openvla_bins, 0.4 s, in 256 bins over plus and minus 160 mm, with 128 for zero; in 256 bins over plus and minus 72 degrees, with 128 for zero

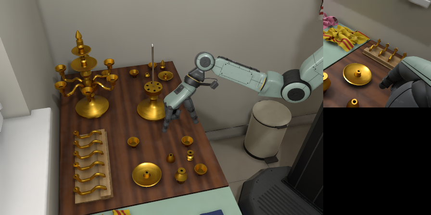R 69 67 1219, 8 88 46, -93 23 -27, 80, tips 20 -13 147, 19 120 150, 8 52 90, -13 49 80. Base. Camera 1009, 0 -74 -68

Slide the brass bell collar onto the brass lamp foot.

110 169 128 120 136 131 131 128 139 128 128 117 128 128 128 128 128 128 128 128 128 128
